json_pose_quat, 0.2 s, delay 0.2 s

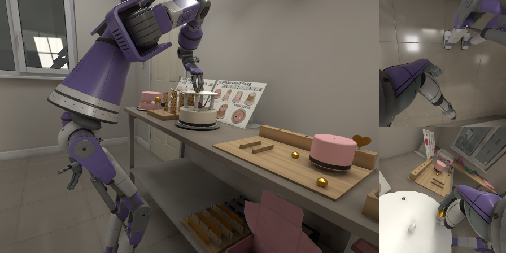R 431 -5 1017, 6 -4 -100, -10 -99 4, 16, tips 14 31 124, 24 63 125, 5 63 125, -10 43 56. L -192 225 534, -69 -60 -40, -40 -14 90, 96, tips 15 12 123, 21 -106 124, 4 -106 125, -13 -107 122. Base. Camera -232 -890 1079, 56 79 -24, 82 -57 6
{"right": {"position": [0.431, -0.005, 1.017], "rotation": [0.021, 0.998, -0.049, 0.029], "gripper": 0.016, "thumb": [0.014, 0.031, 0.124], "index": [0.024, 0.063, 0.125], "middle": [0.005, 0.063, 0.125], "ring": [-0.010, 0.043, 0.056]}, "left": {"position": [-0.192, 0.225, 0.534], "rotation": [0.515, 0.733, -0.403, -0.186], "gripper": 0.096, "thumb": [0.015, 0.012, 0.123], "index": [0.021, -0.106, 0.124], "middle": [0.004, -0.106, 0.125], "ring": [-0.013, -0.107, 0.122]}, "base": [0.000, 0.000, 0.000]}

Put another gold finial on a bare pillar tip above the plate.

{"right": {"position": [0.431, -0.006, 1.016], "rotation": [0.017, 0.991, 0.132, 0.028], "gripper": 0.018, "thumb": [0.014, 0.030, 0.124], "index": [0.024, 0.064, 0.125], "middle": [0.005, 0.064, 0.125]}, "left": {"rotation": [0.514, 0.734, -0.404, -0.185]}}
